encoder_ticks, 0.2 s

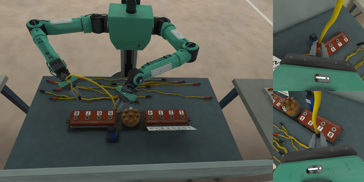R joints 103 72 -105 110 98 -40 -8, 631 -324 167, 53 47 -70, 67 -74 0, 14. L joints 101 16 -98 80 81 -46 31, 752 -82 231, 52 -48 -71, -66 -75 2, 14. Torso joints 578. Base. Camera 1135 -39 945, -58 8 -81, 4 100 7
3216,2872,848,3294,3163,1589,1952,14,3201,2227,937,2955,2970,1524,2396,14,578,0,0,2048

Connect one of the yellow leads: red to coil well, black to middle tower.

3227,2846,833,3318,3059,1601,2105,0,3170,2150,951,2795,3006,1531,2308,0,579,0,0,2048
